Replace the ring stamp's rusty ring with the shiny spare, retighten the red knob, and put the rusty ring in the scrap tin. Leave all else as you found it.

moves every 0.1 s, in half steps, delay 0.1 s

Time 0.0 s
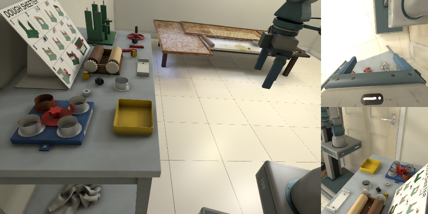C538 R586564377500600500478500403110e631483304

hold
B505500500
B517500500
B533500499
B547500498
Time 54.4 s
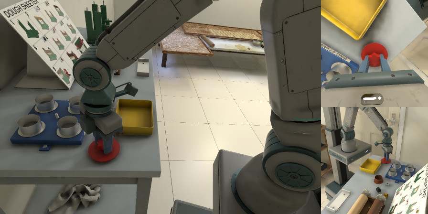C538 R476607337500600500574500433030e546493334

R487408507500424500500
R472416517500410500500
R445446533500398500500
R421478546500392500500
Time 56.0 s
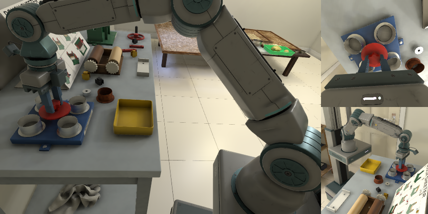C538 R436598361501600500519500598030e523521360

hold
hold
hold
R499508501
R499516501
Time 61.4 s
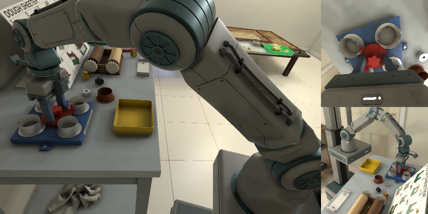C538 R436603361500600500503500600052e509520319

R501500499501378501500
R500498500499376501500
R500500500499376501500
R500498500501376501500
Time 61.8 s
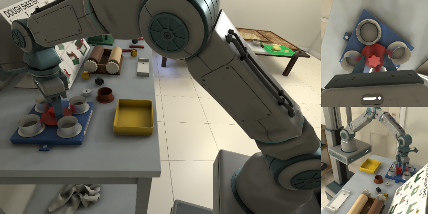C538 R436604361500600500426500567052e512518324

R501498499501374501500
R501498499501374501500
R500500500499376501500
R500500500499376501500
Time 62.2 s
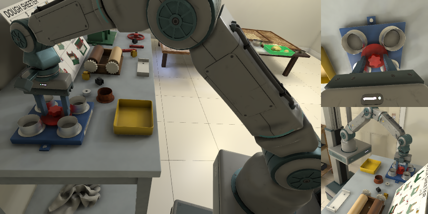C538 R436603361500600500401500483052e514516330

R500498500501376501500
R500498500501376501500e510498535
R501498499501374501500
R501500501500374500500
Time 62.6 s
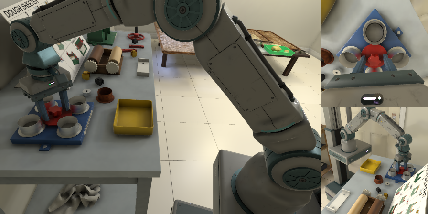C538 R436603361500600500451500413052e516515336

R500500500500376500500
R500500500500376500500
R500498500500376503500
R500498500500376503500
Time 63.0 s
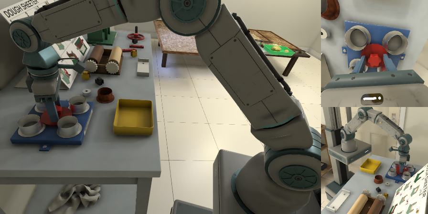C538 R436603361500600500538500407052e518516343

R500500500501376501500
R500500500501376501500
R501500499500376500500
R503498500500374500500
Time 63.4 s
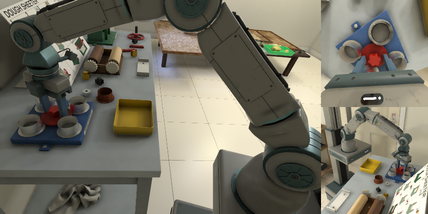C538 R436603361500600500596500471052e520517348

R500500500501374501500
R500500500501376501500
R500500500501376501500
R500498500500376500500
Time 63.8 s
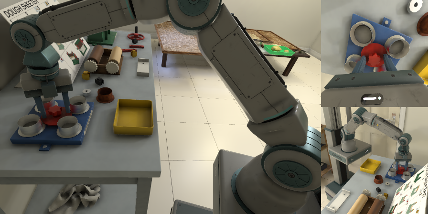C538 R436603361500600500582500557052e521519354

R501498501500396500500
R500500500500434500500
R501500499500470500460
R500500500500490500460
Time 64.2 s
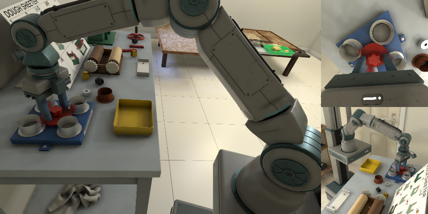C538 R436603361500600500533500594052e522521359

R500500500499498501460
R500500500499500501490
R500500500500518500490
R500500500500550500490
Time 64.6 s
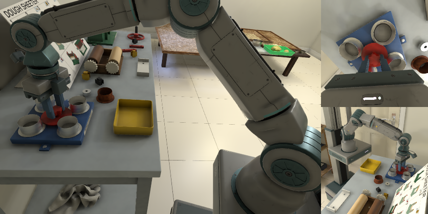C538 R436603361500600500532500595030e522522359

R500500500500584500500
R500500500499606499500
R500500500499616499500
R500502503499620499500
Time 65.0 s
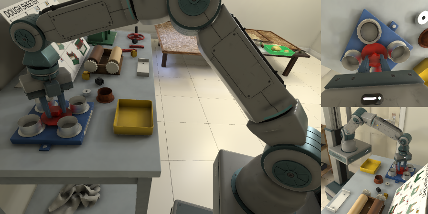C538 R436603361500600500581500558030e521520356

R500502503499622499500
R501502501499622499500
R501502504499622499500
R503502503499622499500e494496480
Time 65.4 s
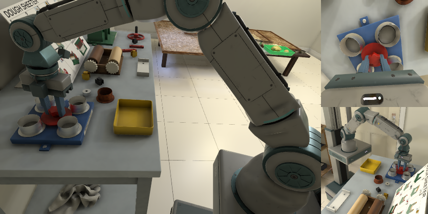C538 R436603361499600500597501476030e520517349

R504502504499622499500
R504502504497622497500
R504502504497622497500
R506502503497622497500
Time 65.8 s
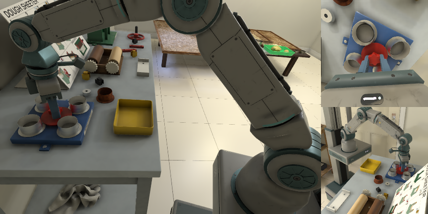C538 R435603361499600501544501410030e519516344

R506504503497622497500
R504504501497622497500
R504504501497620497500
R506504500496620499500
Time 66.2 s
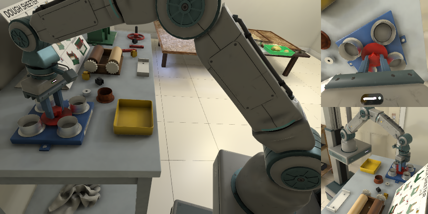C538 R435603361499600501459501409030e517515338

R504504499496622499500
R504504499496622499500
R503504497497622497500
R501504499497622497500
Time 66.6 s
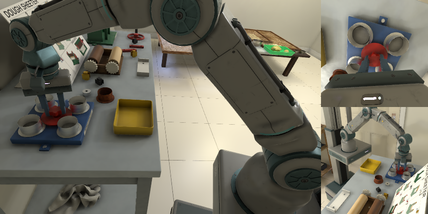C538 R436603361499600501404500473030e515516332

R501504499496620499500
R501504499497620497500
R500506500497622497500
R499506499497622497500
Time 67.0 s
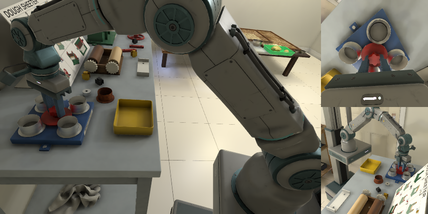C538 R436603361500600501417499556030e513517327

R499506499497622497500
R497506500499622499500
R497506500499612499500
R496506501497598497500
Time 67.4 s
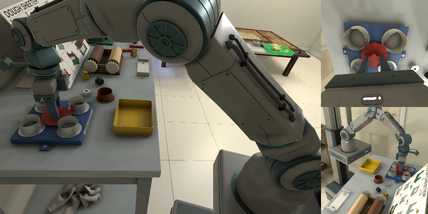C538 R436603361499600501489499599030e511518321

R496506501497570497500
R496506501499534499500
R496506504500510500500
hold
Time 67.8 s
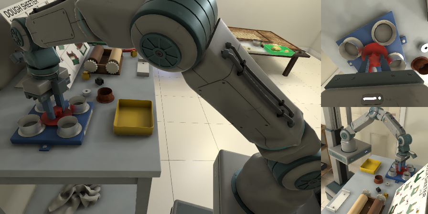C538 R436602361500600500529500596030e509520317

hold
R496506504500500500522
hold
R499504501499498499500
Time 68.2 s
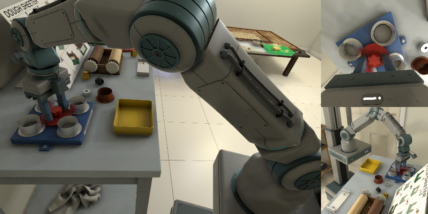C538 R436603361500600501531500595052e509520317

hold
R501500499500478500500
R501500499500440503500
R501498499500406503500
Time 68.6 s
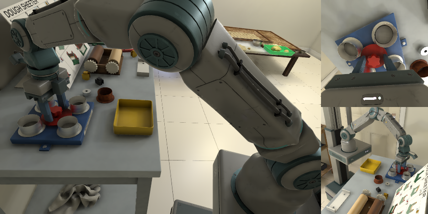C538 R436603361500600500520500598052e509521318

R500498500501386501500
R499500499501378501500
R500500500500376500500
R500500500499374501500
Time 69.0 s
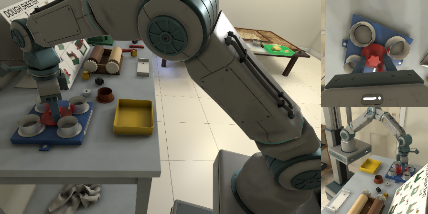C538 R436603361500600500442499582052e511518323

R500498500499374501500
R501498499500376503500
R501498499501376501500
R500500500501374501500
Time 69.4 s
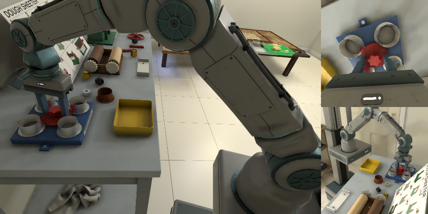C538 R436603361500600500400500506052e513516329

R500500500501374501500
R500500500499376501500
R501498499500376500500
R500500500501376501500
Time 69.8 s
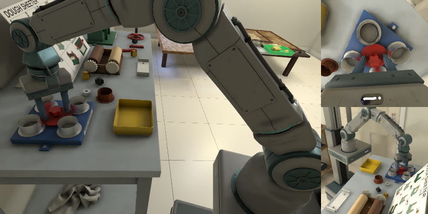C538 R436603361500600500433500426052e516516335

R500500500501374501500
R501500501500374500500
R501500501500376500500
R500498500500376503500
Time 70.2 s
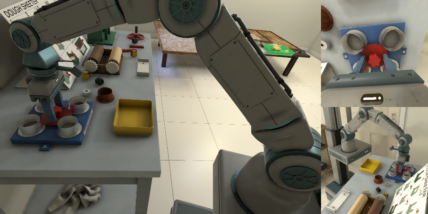C538 R436604361500600500517500401052e517516341

R501498499500376503500
R501500499501374501500
R500502500500374500500
R500500500500376500500
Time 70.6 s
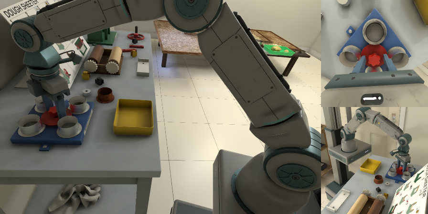C538 R436603361500600500588500452052e519516347

R500500500501376501500
R501498499501376501500
R500500500501376501500e508514535
R499500501501374501500
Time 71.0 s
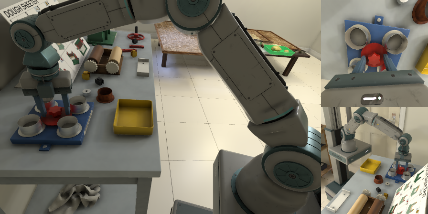C538 R436603361500600500593500538052e521518352

R501500501500374500500
R501500499500396500500
R500500500500436500500
R500498500500470500460
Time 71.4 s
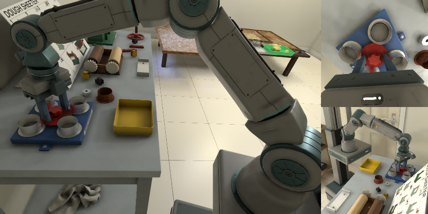C538 R436604361500600500538500593052e522522359

R500500500500490500460
R500500500500498500460
R500502500500500500490
R500502500500518500490
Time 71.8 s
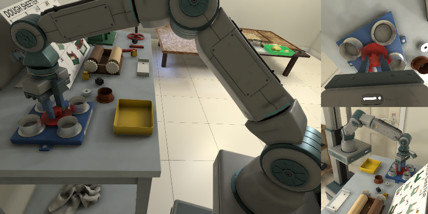C538 R436603361500600500530500595030e522522360

R500502500500550500490
R500502500500582500500
R500502500500606500500
R500502500499618499500
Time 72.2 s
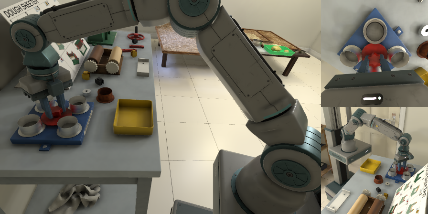C538 R436603361500600500566500575030e521521357

R500502500499622499500
R501502501499622499500
R501502501499622499500
R501504501499622499500
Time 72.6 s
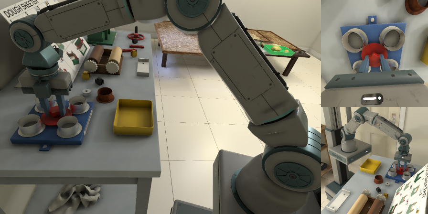C538 R436603361500600500600500498030e520518351

R503504503499622499500
R503504503499622499500
R503504503499622499500
R503504503496622499500
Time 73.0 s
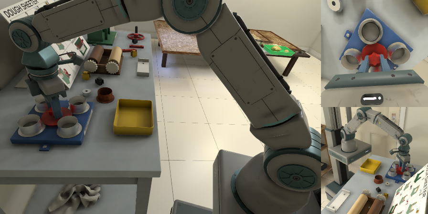C538 R436603361500600501563501422030e519516345

R504504501496622499500
R504504501497622497500
R504504501497622497500
R504504501497622497500
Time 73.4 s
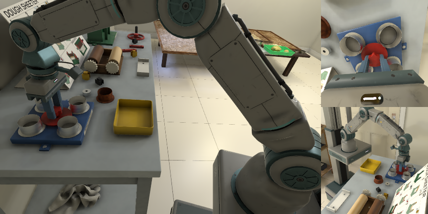C538 R436603361499600501480501402030e517516339

R503504500497622497500
R503506500497620497500
R501506499496620499500
R501506499496622499500
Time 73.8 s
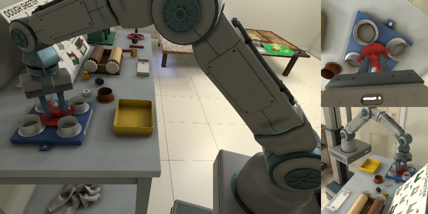C538 R436603361499600501413500452030e515516333

R501506499496622499500
R501506499497622497500
R500506500497622497500
R500506500497622497500
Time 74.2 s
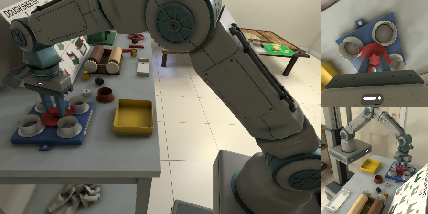C538 R436603361499600501407499536030e513516327

R500506500497622497500
R499506501497622497500
R499508501497622497500
R499508501497614497500
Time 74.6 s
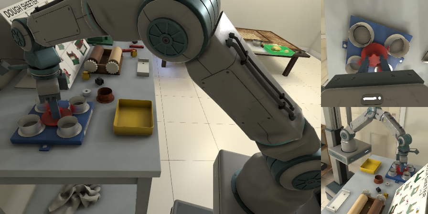C538 R436603361499600500468499595030e511518322

R497508503497598497500
R497508503499570499500
R497506503499534499500
R497506503499510499500
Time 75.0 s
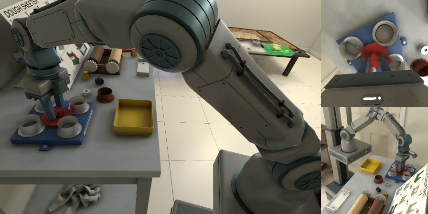C538 R436603361499600500528500596030e509520317

hold
hold
R499506504499500499522
hold
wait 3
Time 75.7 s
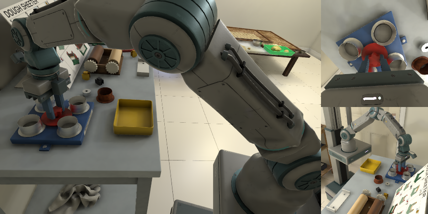C538 R436603361499600500530500595030e509520317

hold
R499504501
R499500496500498500500
R499500499500476500500
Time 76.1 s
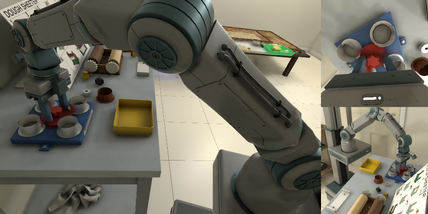C538 R436604362500600500530500595052e509521318

R499500499500438500500
R500500500501406501500
R501500499500386503500
R501500499499378501500
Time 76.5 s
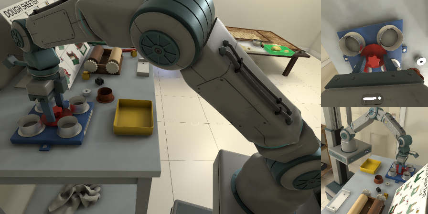C538 R436604361500600500492500600052e510520320

R500498500500376503500
R500498500501374501500
R501498499501374501500
R500500500500376500500
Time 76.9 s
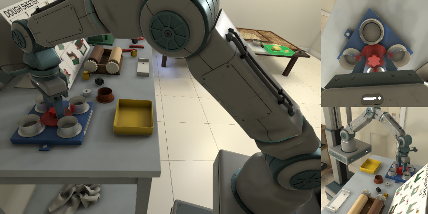C538 R436604361500600500418500557052e512517325

R500500500499376501500
R500500500500374503500
R501498501500374503500
R501498499501376501500
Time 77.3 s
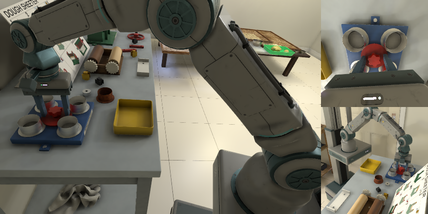C538 R436604361500600500404500472052e514516331

R500500500501376501500e510498535
R501500499501374501500
R501500501500374500500
R501500499500376500500
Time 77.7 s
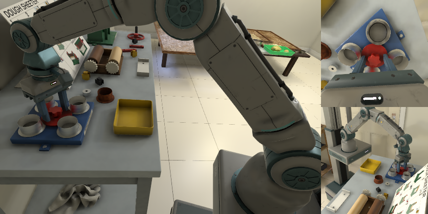C538 R436604361499600500462500407052e517516338

R500500500501376501500
R500498500501376501500
R500500500501374501500
R500500500500374500500
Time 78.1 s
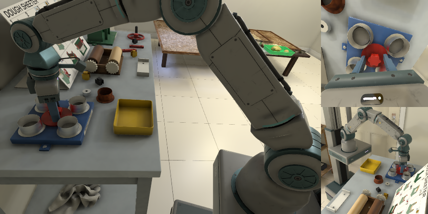C538 R436604361500600500549500413052e518516344

R500500500500376500500
R500500500501376501500
R501500499500376503500
R503498500500374500500
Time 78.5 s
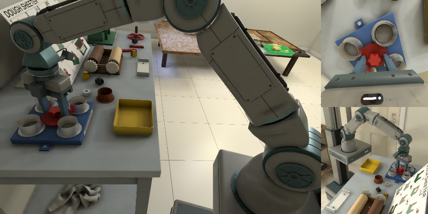C538 R436604361500600500599500484052e520518350

R501500501500374500500
R500500500501376501500
R500500500501376501500
R500500500500396500500
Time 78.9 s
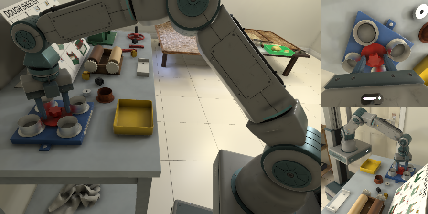C538 R436604361500600500574500567052e521520356

R499500501500434500500
R500498500500468500460
R501500499500490500460
R500500500499498501462
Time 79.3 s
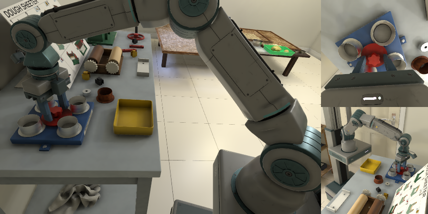C538 R436604361500600500530500595038e522522359

R500502500
R500502500500518500500
R500502500500550500500
R500502500500580500500
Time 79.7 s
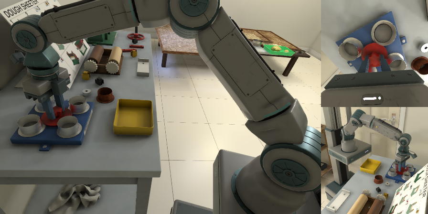C538 R436604361500600500533500594030e522522359

R500502500499602499500
R500502500499614499500
R500502500499618499500
R500502500499618499500e496492482
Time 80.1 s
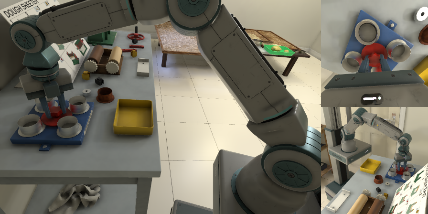C538 R436604361500600500585500553030e521519354

R501502501497618500500
R501502501497620500500
R501504501499620499500
R503504503499618499500
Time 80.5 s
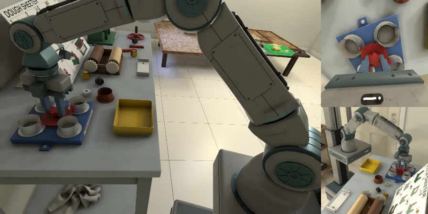C538 R436604361500600501596501471030e520517349

R503504503499618499500
R503504503499620499500
R503504503497620497500
R504504501497618497500
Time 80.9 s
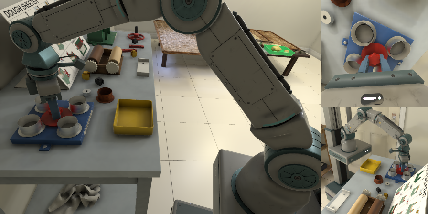C538 R436604361499600501541501409030e518516343

R504504501497618497500
R504504501497618497500
R503504500497618497500
R503504500497618497500
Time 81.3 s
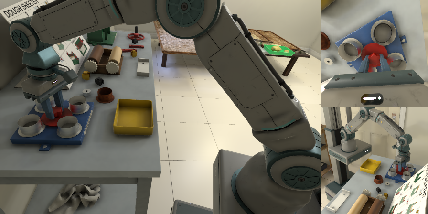C538 R436603361499600501459501409030e516515338

R501504499496618499500
R501506499496618499500
R501506499497620497500
R501506499497620497500
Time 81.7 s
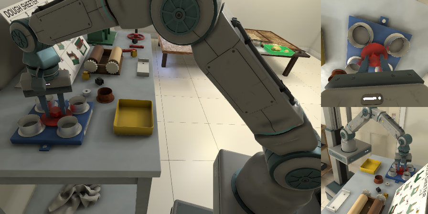C538 R436603361499600501405500470030e515516332

R500506500497618497500
R500506500497618497500
R500506500499618499500
R499506501499618499500
